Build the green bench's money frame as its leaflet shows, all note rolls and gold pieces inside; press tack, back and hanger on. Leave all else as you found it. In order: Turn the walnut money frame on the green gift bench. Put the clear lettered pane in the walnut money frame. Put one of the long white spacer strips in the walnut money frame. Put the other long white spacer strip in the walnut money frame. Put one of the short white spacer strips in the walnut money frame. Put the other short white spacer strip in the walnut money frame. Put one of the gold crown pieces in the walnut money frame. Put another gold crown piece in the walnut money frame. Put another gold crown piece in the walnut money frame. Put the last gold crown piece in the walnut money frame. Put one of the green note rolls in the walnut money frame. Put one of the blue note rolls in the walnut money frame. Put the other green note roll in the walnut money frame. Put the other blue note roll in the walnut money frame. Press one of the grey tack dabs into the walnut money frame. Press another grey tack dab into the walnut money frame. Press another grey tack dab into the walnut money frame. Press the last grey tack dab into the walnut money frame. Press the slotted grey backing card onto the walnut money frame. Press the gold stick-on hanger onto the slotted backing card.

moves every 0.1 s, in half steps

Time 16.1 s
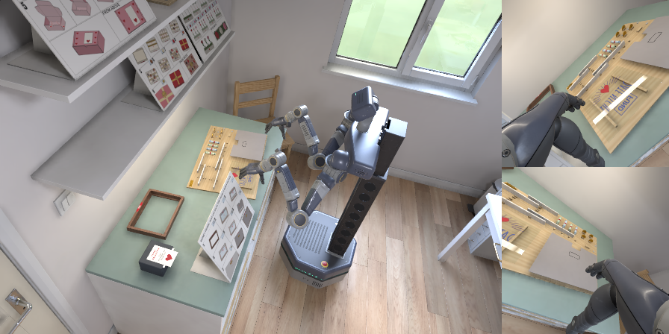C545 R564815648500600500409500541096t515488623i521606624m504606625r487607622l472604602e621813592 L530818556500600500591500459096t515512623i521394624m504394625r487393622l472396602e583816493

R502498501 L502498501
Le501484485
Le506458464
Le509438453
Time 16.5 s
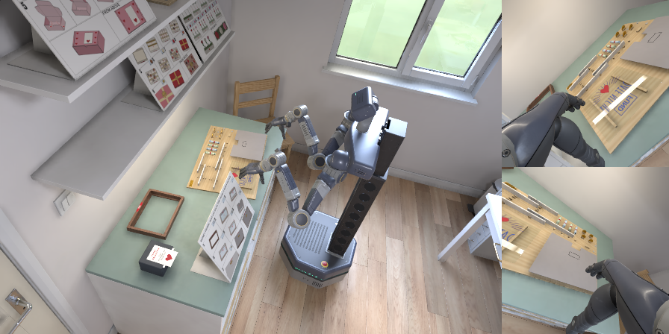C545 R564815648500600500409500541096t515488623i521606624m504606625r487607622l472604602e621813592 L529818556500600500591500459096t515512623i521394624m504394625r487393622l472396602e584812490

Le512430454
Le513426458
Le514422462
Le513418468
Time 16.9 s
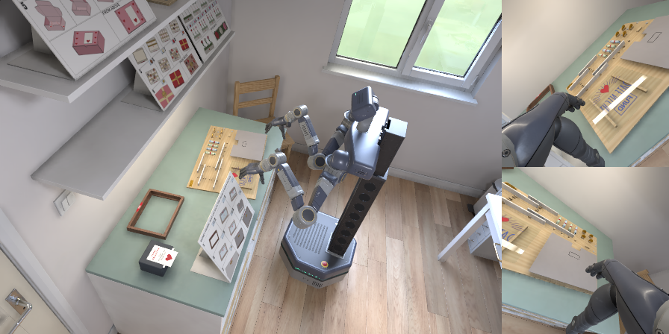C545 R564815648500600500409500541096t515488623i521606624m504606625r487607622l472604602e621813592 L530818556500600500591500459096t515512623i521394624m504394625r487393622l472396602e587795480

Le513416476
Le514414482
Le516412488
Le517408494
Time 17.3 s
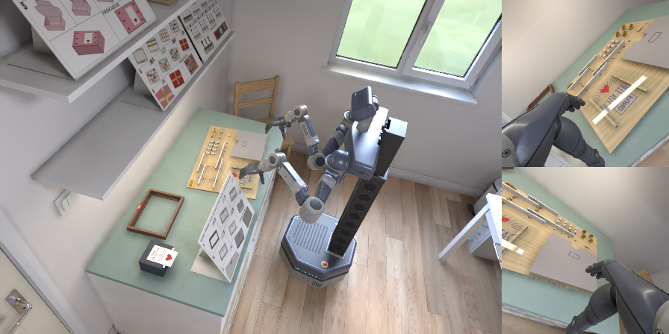C545 R564815648500600500409500541096t515488623i521606624m504606625r487607622l472604602e621813592 L530818556500600500591500459096t515512623i521394624m504394625r487393622l472396602e590776476

Le516412500
hold
L502498500
R502500500
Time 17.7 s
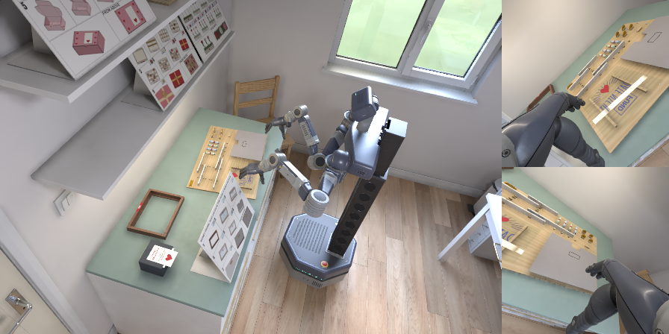C545 R564815648500600500409500541096t515488623i521606624m504606625r487607622l472604602e621813592 L530818556500600500591500459096t515512623i521394624m504394625r487393622l472396602e592765476

hold
hold
R504498501 L502496501e500494500
R502488501e500488500 L502486501e500482502
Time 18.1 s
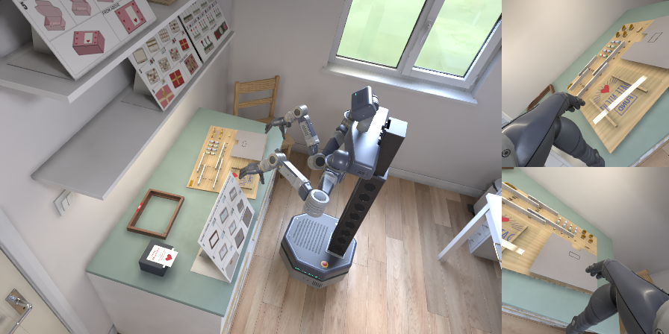C545 R564815648500600500409500541096t515488623i521606624m504606625r487607622l472604602e621813592 L530818556500600500591500459096t515512623i521394624m504394625r487393622l472396602e592764476

R502472501e500472500 L502470501e498470500
R502456501e498458500 L502456501e498460500
R504448501e496454501 L504448501e500456500
R504450501e496454501 L504450501e500458500
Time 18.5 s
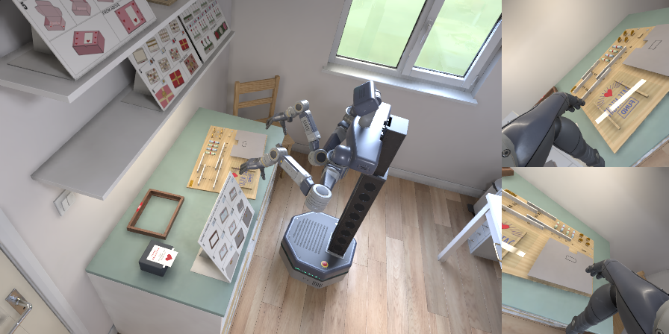C545 R564805648500600500409500541096t515488623i521606624m504606625r487607622l472604602e621805592 L530808556500600500591500459096t515512623i521394624m504394625r487393622l472396602e592756476

R502454501e498456500 L502454501e498458500
R502462501e502462500 L502462501e498460500
R502478501e506474501 L502478500e498472500
hold
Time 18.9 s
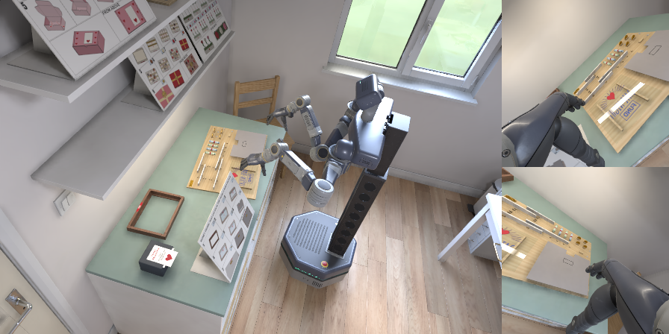C545 R564798648500600500409500541096t515488623i521606624m504606625r487607622l472604602e621797592 L530801556500600500591500459096t515512623i521394624m504394625r487393622l472396602e592748476

L502498501
hold
hold
hold
Le498512499
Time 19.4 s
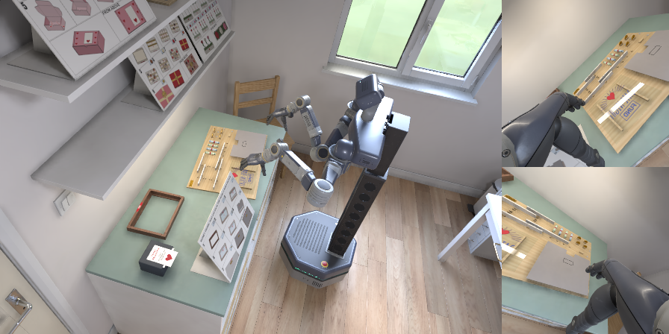C545 R564799648500600500409500541096t515488623i521606624m504606625r487607622l472604602e621797592 L530802556500600500591500459096t515512623i521394624m504394625r487393622l472396602e592748476

Le495526497
hold
Le496512501
hold
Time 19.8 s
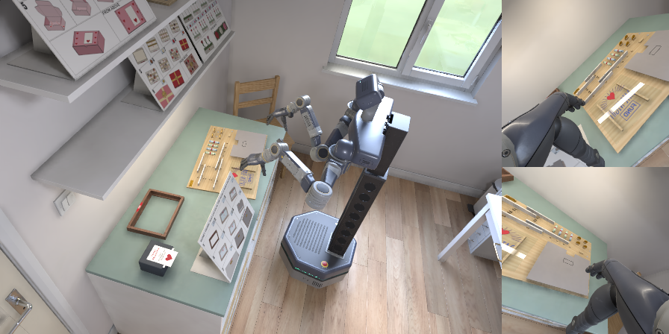C545 R564799648500600500409500541096t515488623i521606624m504606625r487607622l472604602e621797592 L530802556500600500591500459096t515512623i521394624m504394625r487393622l472396602e591751476

hold
hold
hold
B500501499
B499505495
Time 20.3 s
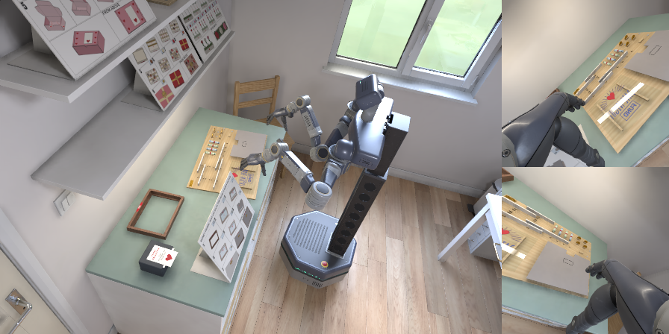C545 R564799648500600500409500541096t515488623i521606624m504606625r487607622l472604602e621797592 L529801556500600500591500459096t515512623i521394624m504394625r487393622l472396602e591752476

B497512487
B494520478
B493527470
B491534463
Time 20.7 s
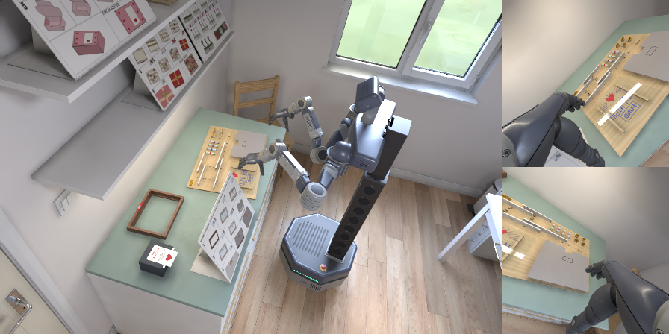C545 R568799646500600500411500546096t515488623i521606624m504606625r487607622l472604602e621797586 L527801557500600500589500453096t515512623i521394624m504394625r487393622l472396602e584752472

B490540457
B489546450
B489551445
B488556440
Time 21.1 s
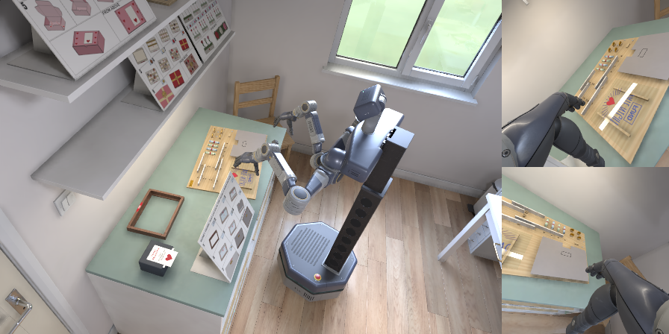C545 R574798640500600500419500559096t515488623i521606624m504606625r487607622l472604602e618797573 L521801558500600500581500441096t515512623i521394624m504394625r487393622l472396602e564752466

B487559436
B486561433
B486563432
B486564431
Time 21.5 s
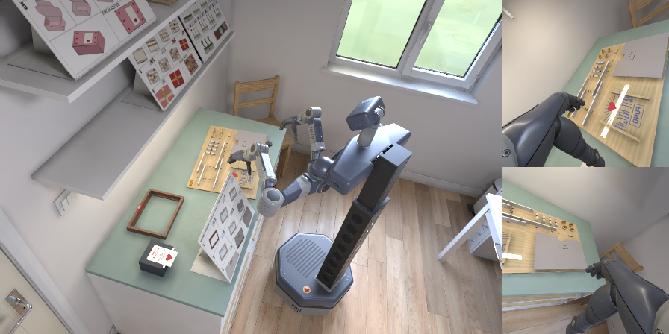C545 R582798631500600500433500574096t515488623i521606624m504606625r487607622l472604602e611797557 L513801561500600500567500426096t515512623i521394624m504394625r487393622l472396602e537752463

B486564431
B487562432
B487560435
B487558438
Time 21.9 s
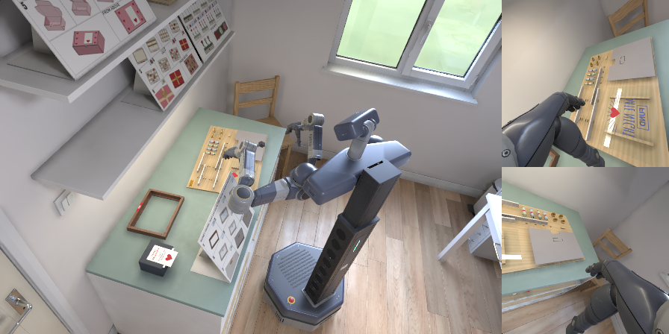C545 R587798620500600500450500586096t515488623i521606624m504606625r487607622l472604602e600797542 L505801566500600500550500414096t515512623i521394624m504394625r487393622l472396602e508752466

B488554441
B489549446
B489544452
B490538459
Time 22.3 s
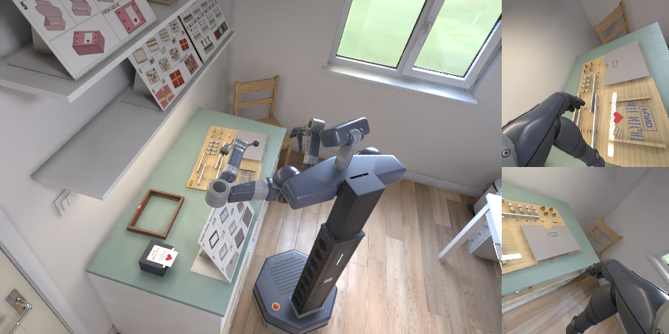C545 R589799611500600500465500594096t515488623i521606624m504606625r487607622l472604602e590797532 L500802572500600500535500406096t515512623i521394624m504394625r487393622l472396602e486752472

B492531466
B494524473
B496517481
B498510489
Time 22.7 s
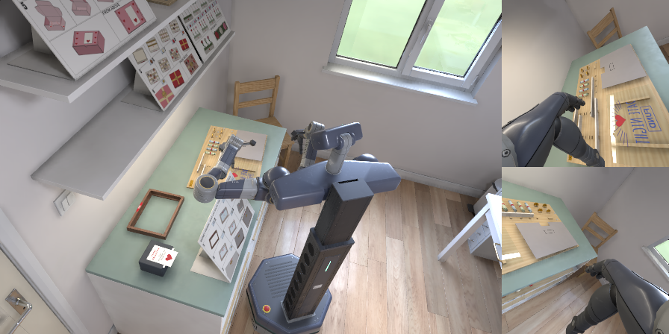C545 R590798606500600500473500596096t515488623i521606624m504606625r487607622l472604602e584797527 L498801575500600500527500404096t515512623i521394624m504394625r487393622l472396602e475751477

hold
hold
hold
hold
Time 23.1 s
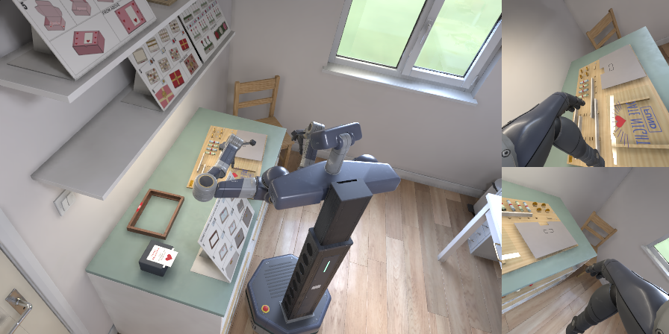C545 R591799607500600500474500596096t515488623i521606624m504606625r487607622l472604602e583797527 L498801575500600500526500403096t515512623i521394624m504394625r487393622l472396602e475751477

hold
hold
hold
hold
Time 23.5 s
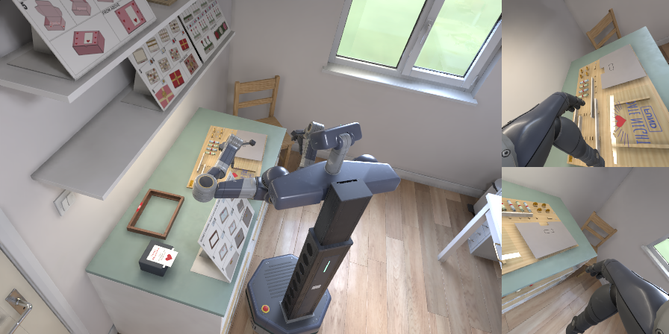C545 R590798606500600500474500596096t515488623i521606624m504606625r487607622l472604602e583797527 L497802575500600500526500403096t515512623i521394624m504394625r487393622l472396602e475752477

L487502494498504499500t500499500i500501500m500502500r500502500l500501501
L470508488496506500500t500494502i500503501r500505500l500503502
L456514481496508500500t500497501m500503500r500503500l500502501
L450516480494510499500t500491502i500506501r500505500l500504502
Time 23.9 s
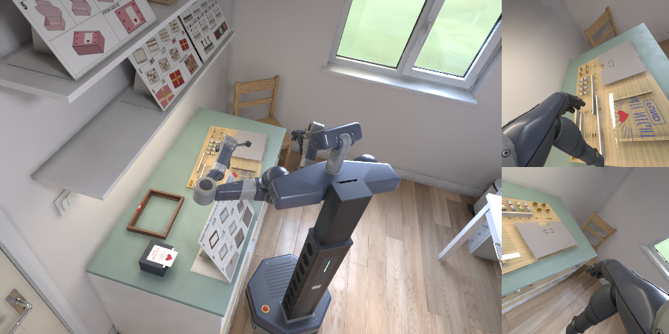C545 R591799606500600500474500596096t515488623i521606624m504606625r487607622l472604602e583797527 L491803573500600497522497403096t515508624i521397625m504396625r488397622l472398604e475754473

L448516479494512499500t500485502i500509502m500503500e503518479
L446516478494512499500t500496500i500505500m500505500r500505500l500502501e504512482
L446516478493512501500m500505500
L448516479493512501500t500502499i500501499m500505500r500505500l500501501
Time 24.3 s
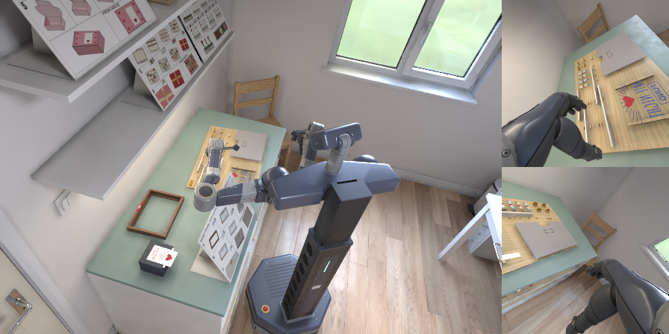C545 R591799606500600500474500596096t515488623i521606624m504606625r487607622l472604602e583797527 L479807568500600492513492401083t515501625i521404626m504401625r488402622l473404606e476758469

L448516479494510499500i500502499m500505500
L446516478491510500500t500494500i500503500m500502500r500505500l500503501
L446518478491512500500t500482500i500509501m500505500e499510502
L448518479493512501500t500497499i500506500m500505500r500505500l500503501
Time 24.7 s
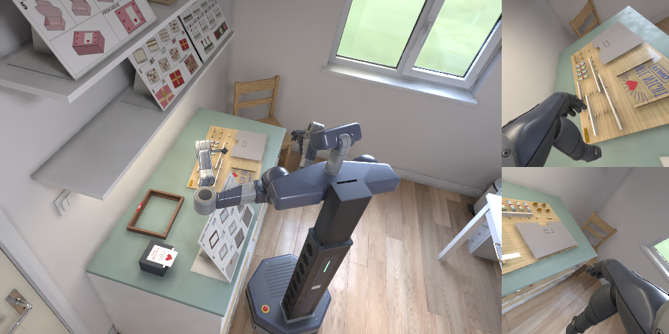C545 R590798606500600500474500596096t515488623i521606624m504606625r487607622l472604602e583797527 L467812564500599486505486401073t515494625i521408626m504405625r488407622l473406607e476762468

L448520479493512501500t500500499m500505500l500503501
L448520479493512501500t500503499i500502499m500505500r500505500l500505502
L448520479493510501500t500499500i500502500m500505500r500504500
L448520479493510501500t500494500i500503500m500501500r500505500l500505501e496508518
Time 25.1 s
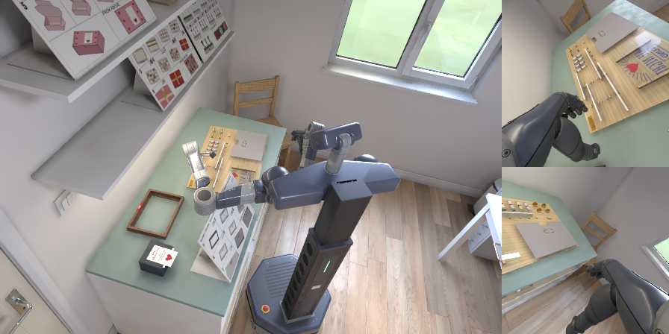C545 R591799606500600500474500596096t515488623i521606624m504606625r487607622l472604602e583797527 L454816559499598481496481402065t515493624i521414625m504412625r488413622l472411609e475765470

L448520479493512501500t500497500i500503500m500503500r500503500e497502516
L448520479495512502500t500495500i500503500m500502500r500505500l500505500
L446522478495510502500t501484499i500509500m500506500
L446522478493510501500t500495500i500505500r500505500l500504500
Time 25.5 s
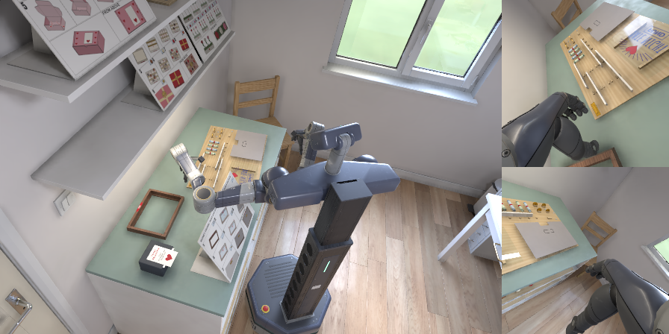C545 R591799606500600500474500596096t515488623i521606624m504606625r487607622l472604602e583797527 L442821554497597476488476404053t516485624i521419625m504415625r488418622l473417610e474767474

L448524479492512503500i500504500m500505500r500504500l500503500
L450524480492512503500t499501500i500503500m500505500r500505500l500503500
L448524479492512503500m500505500r500504500l500503500e495500542
L446524478494510504500t500497500i500505500m500505500r500505500l500503500
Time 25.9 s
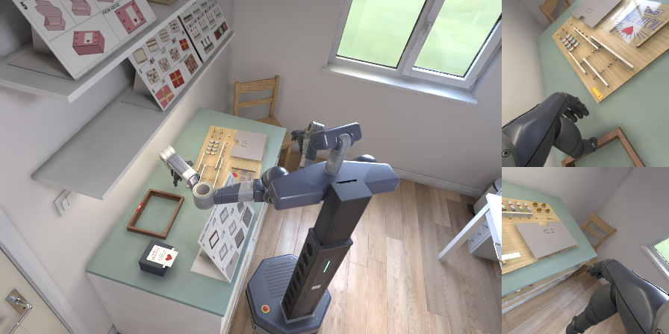C545 R591798606500600500474500596096t515488623i521606624m504606625r487607622l472604602e583797527 L430827550493595471480470407044t515482624i521424625m504422625r488423622l473421610e473768482

L448524479495510502500t500497500m500505500r500504500l500503500
L450524480493512501500t500497500i500504500m500505500r500504500l500503500
L457520483495510502500t500497500i500503500m500505500l500503500
L467514486495508502500t500495500i500503500m500501500l500504500
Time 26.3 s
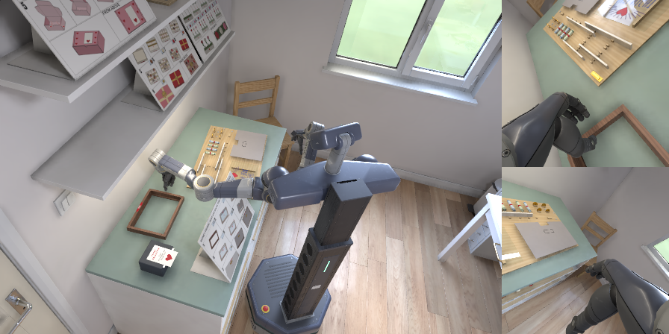C545 R590799606500600500474500596096t515488623i521606624m504606625r487607622l472604602e583797527 L418833546490594467473466410035t515478624i521429625m504428625r488428622l473425610e473770493

L483506489496504503500t501487498i500507499m500503499
Lt500499500i500501500m500501500
L502498496i500498500
Lt499506501
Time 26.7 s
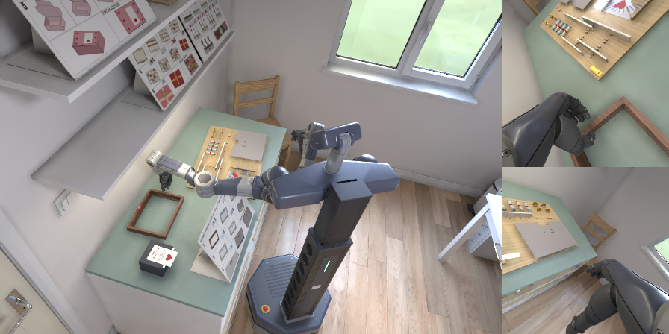C545 R591798606500600500474500596096t515488623i521606624m504606625r487607622l472604602e583797527 L415834544489593466472464411028t515474624i521432625m504430625r488429622l472427610e474770497

hold
hold
hold
hold
hold
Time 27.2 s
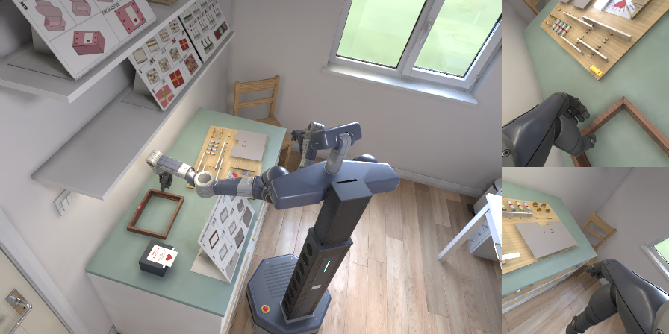C545 R591799606500600500474500596096t515488623i521606624m504606625r487607622l472604602e583797527 L415834545489593466472464411032t515476624i521430625m504430625r488429622l472427610e474770497

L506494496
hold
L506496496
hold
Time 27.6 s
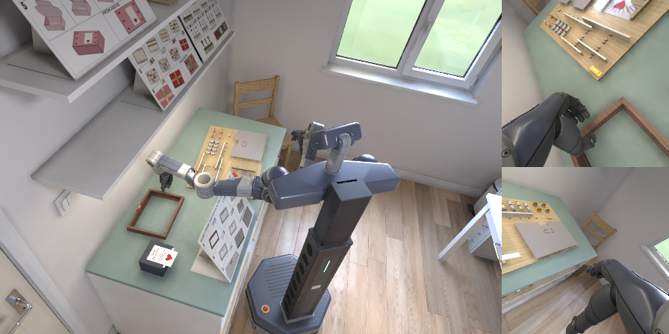C545 R591799606500600500474500596096t515488623i521606624m504606625r487607622l472604602e583797527 L416834544489593466472464411032t515476624i521430625m504430625r488429622l472427610e473770496

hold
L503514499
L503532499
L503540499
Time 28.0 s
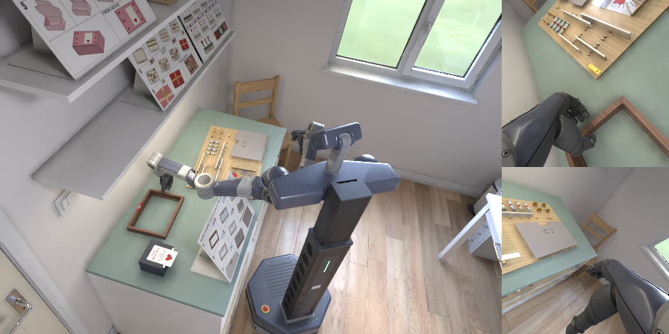C545 R591799606500600500474500596096t515488623i521606624m504606625r487607622l472604602e583797527 L416838544489593466472464411032t515476624i521430625m504430625r488429622l472427610e474772497

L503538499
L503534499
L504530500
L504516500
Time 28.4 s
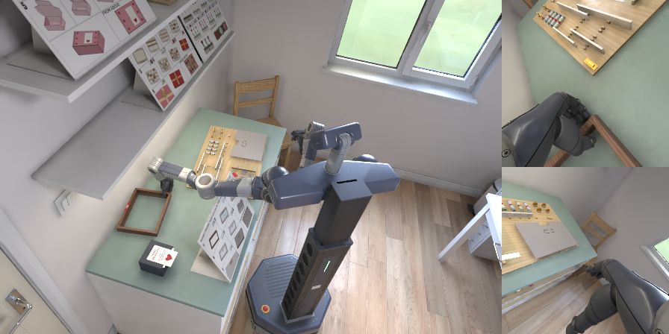C545 R591799606500600500474500596096t515488623i521606624m504606625r487607622l472604602e583797527 L416846545489593466472464411032t515476624i521430625m504430625r488429622l472427610e475776500

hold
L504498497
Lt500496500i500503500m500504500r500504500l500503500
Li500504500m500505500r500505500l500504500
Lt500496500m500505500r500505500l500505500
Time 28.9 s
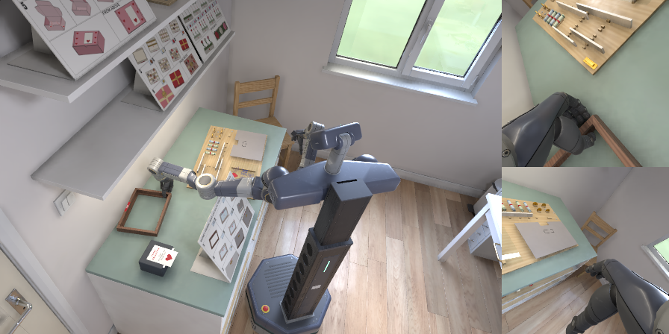C545 R591799606500600500474500596096t515488623i521606624m504606625r487607622l472604602e583797527 L416846545489593466472464411025t515473624i521433625m504434625r488433622l472430610e475776500

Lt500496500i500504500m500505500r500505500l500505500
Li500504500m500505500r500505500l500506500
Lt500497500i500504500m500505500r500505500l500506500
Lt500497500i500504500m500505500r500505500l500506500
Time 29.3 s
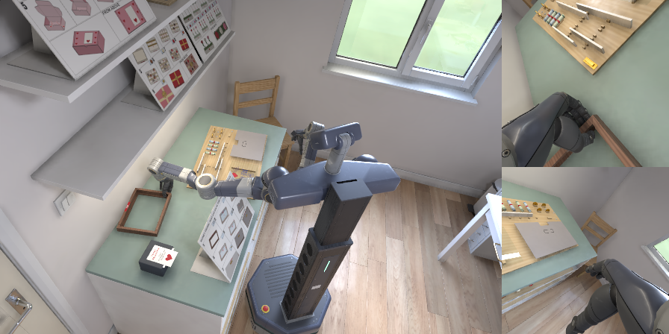C545 R591799606500600500474500596096t515488623i521606624m504606625r487607622l472604602e583797527 L416846545489593466472464411016t515470624i521437625m504440625r488438622l472438610e475776500

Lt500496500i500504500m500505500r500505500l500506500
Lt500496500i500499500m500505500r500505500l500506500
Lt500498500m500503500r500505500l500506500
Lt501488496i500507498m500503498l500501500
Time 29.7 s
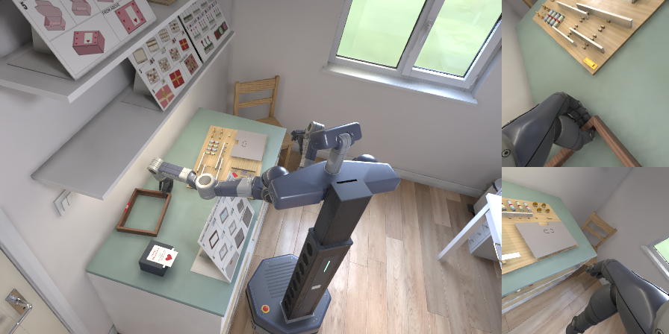C545 R591799606500600500474500596096t515488623i521606624m504606625r487607622l472604602e583797527 L416846545489593466472464411013t515468625i521437625m504443626r488445622l472445610e475776500

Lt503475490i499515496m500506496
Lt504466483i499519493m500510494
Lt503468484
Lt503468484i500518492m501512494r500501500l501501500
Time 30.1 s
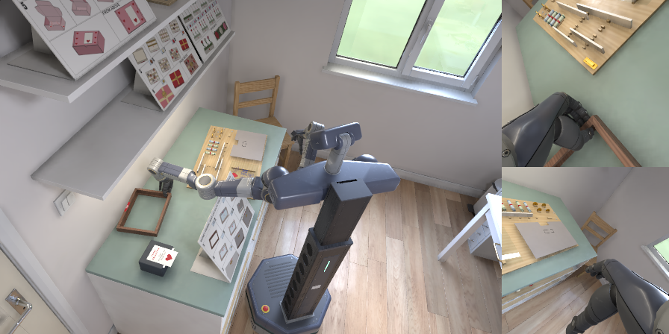C545 R590799606500600500474500596096t515488623i521606624m504606625r487607622l472604602e583797527 L416846545489594466472465411008t516464623i520440625m503442625r488446622l472443610e475776500

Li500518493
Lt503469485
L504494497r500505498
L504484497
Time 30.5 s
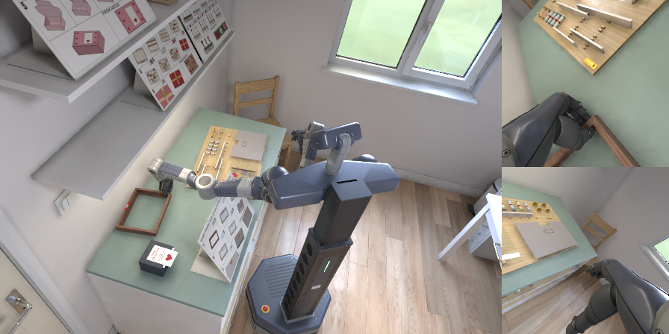C545 R590799606500600500474500596096t515488623i521606624m504606625r487607622l472604602e583797527 L416846545489594467472465411008t516464623i521440625m504442625r487447622l473444610e475776500

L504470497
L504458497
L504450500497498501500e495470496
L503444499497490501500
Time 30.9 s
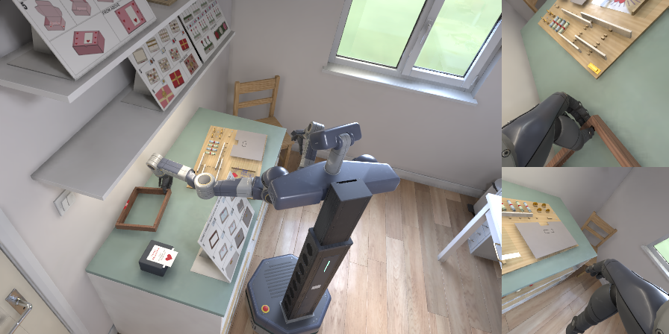C545 R590799606500600500474500596096t515488623i521606624m504606625r487607622l472604602e583797527 L416837545490593466473464411008t516464624i521441625m505443625r487447621l473445610e474772497

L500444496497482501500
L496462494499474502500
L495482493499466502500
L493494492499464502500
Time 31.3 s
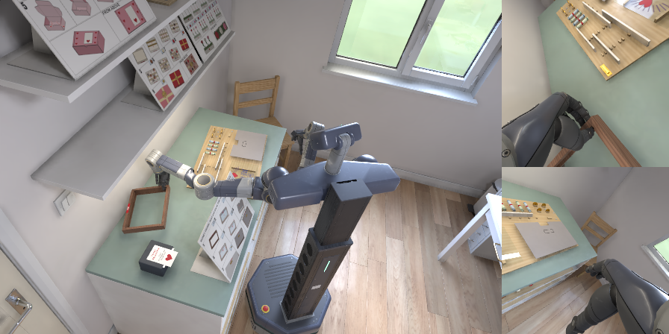C545 R590798606500600500474500596096t515488623i521606624m504606625r487607622l472604602e583797527 L415831543497594465493465407007t516464624i521441625m505443625r487448621l473445610e473768493

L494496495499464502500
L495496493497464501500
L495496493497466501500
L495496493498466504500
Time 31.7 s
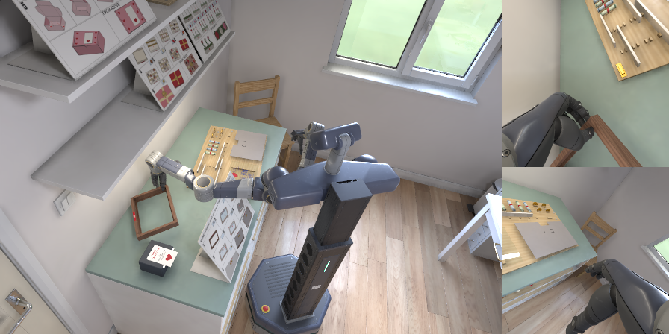C545 R590799606500600500474500596096t515488623i521606624m504606625r487607622l472604602e583797527 L413831542507593465518464408007t516465624i521441625m505443625r487448621l473445610e473768490

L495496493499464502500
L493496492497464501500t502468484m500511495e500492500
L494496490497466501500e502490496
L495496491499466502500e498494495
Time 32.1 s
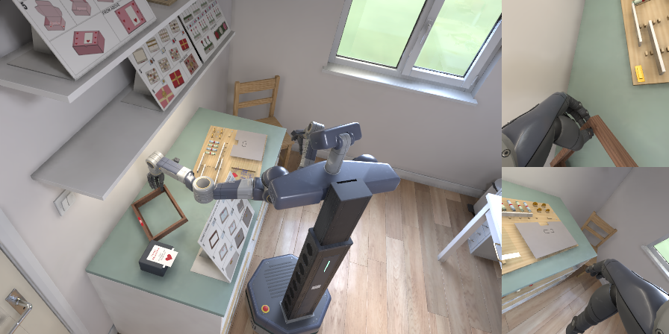C545 R590798606500600500474500596096t515488623i521606624m504606625r487607622l472604602e583797527 L411831541515594468542465416007t515465624i521442625m504443625r487446622l473445610e473767487

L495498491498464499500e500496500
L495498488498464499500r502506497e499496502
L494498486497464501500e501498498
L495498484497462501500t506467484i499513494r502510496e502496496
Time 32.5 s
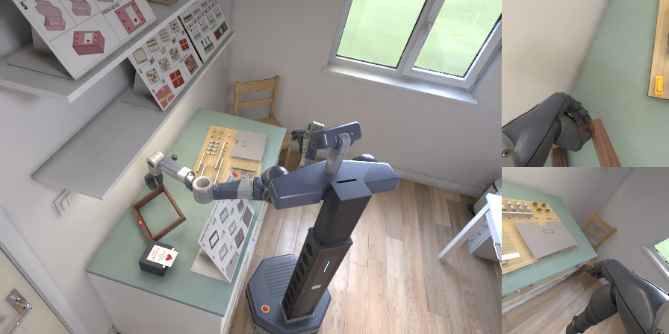C545 R591798607500600500474500596096t515488623i521606624m504606625r487607622l472604602e583797527 L409830541522594473562465429007t511465623i521445624m504441626r488440623l473445610e473766486

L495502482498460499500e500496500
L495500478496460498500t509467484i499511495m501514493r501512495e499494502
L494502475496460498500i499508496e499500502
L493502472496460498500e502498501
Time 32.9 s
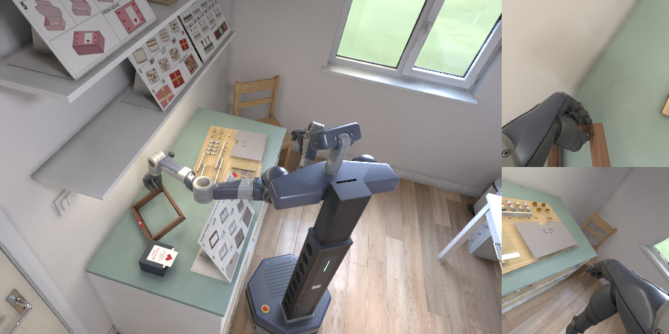C545 R591799607500600500474500597096t515488623i521606624m504606625r487607622l472604602e583797527 L408830541528594481578466447007t509466623i521447622m505440626r489435624l473445610e473765485

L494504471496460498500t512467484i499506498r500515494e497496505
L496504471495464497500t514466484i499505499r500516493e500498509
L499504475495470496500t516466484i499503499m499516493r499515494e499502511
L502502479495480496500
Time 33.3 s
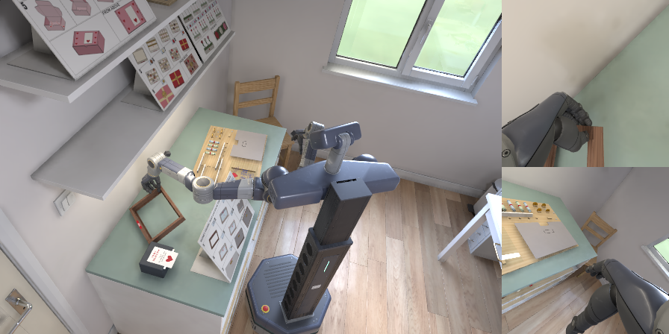C545 R590799606500600500474500596096t515488623i521606624m504606625r487607622l472604602e583797527 L406831539531594488587467462007t506466623i520449622m505440626r489432623l473445610e473764484

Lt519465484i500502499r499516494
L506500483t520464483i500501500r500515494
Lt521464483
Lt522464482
